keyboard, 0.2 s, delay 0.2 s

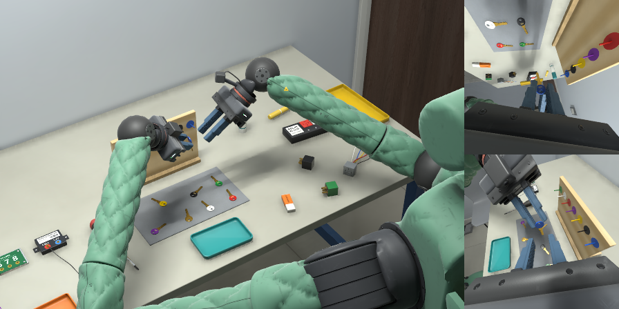R -96 1203 1586, -71 63 -32, -44 -4 90, 28. L -149 1209 1557, 47 61 63, -53 -38 76, 19. Camera 2188, -2 63 78, 100 2 0

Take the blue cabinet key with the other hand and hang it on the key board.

R> a1 f1 L> w1 x19
